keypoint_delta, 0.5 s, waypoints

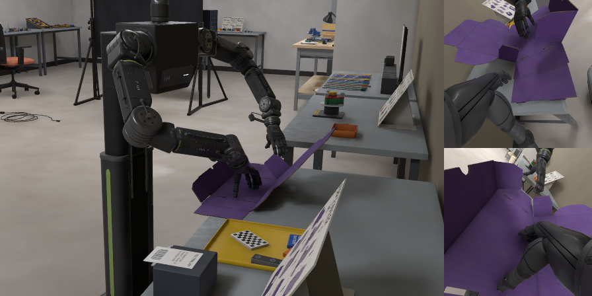R 88 625 1713, 3 100 4, 57 -5 82, 81, tips 12 -12 102, 18 90 104, 3 89 106, -11 90 102, -24 88 86. L 209 595 2046, -1 100 0, -21 -1 98, 81, tips 13 31 89, 18 -110 89, 4 -111 91, -11 -111 87, -26 -106 69. Base. Camera 1458, 1 27 96, 100 -2 0

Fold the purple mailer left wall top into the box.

R501511498499498506494500494t503506501i500500500m498489502r500500500l500500500 L436525585516519427500461433t500500500i500500500m501501501r499500500l500500500 B499500500
